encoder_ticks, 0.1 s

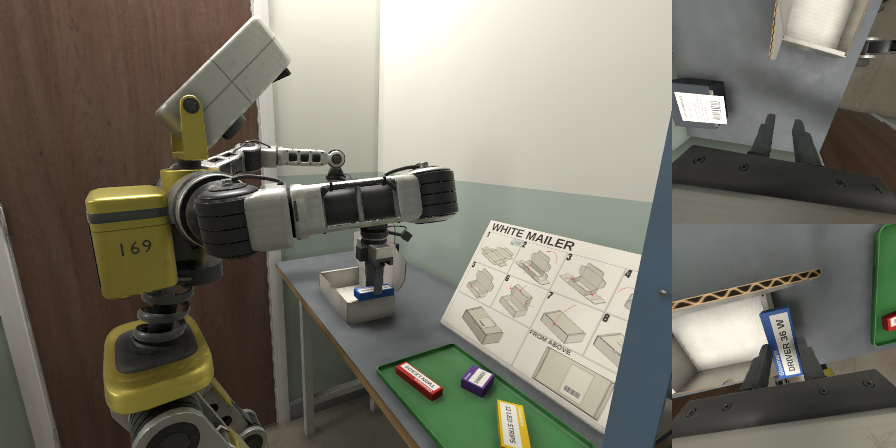R joints 96 24 -106 96 -86 77 -97, 439 -72 104, 0 -1 -100, -22 -98 1, 35. L joints 109 37 -111 68 107 -86 -74, 554 269 212, 1 0 -100, -98 21 -1, 25. Torso joints 404. Base. Camera -81 -677 455, 54 81 -23, 83 -56 -1
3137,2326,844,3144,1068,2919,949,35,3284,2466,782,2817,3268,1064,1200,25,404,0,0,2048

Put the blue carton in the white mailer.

3122,2203,862,3024,1083,2926,952,28,3283,2466,782,2818,3268,1065,1201,25,405,0,0,2048
